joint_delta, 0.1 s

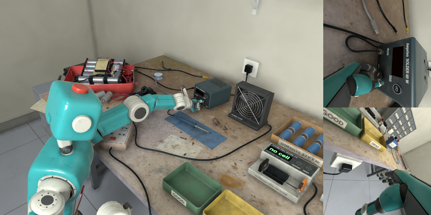R joints 89 73 -38 121 -102 97 -139, 365 -233 813, 0 0 -100, 100 0 0, 63, tips 10 -8 81, 14 69 82, 3 70 83, -8 70 80, -19 69 68. L joints -52 148 -13 36 -37 15 2, 538 489 802, 92 38 5, 17 -51 84, 3, tips 9 -32 82, 11 -58 83, 4 -30 42, -6 -29 37, -14 -28 34. Torso joints 90. Camera 393 -554 1430, -4 84 -54, 100 5 1

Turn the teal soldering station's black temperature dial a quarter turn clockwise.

L489501523482410535482498t500482491i501521497r500500500l500500500
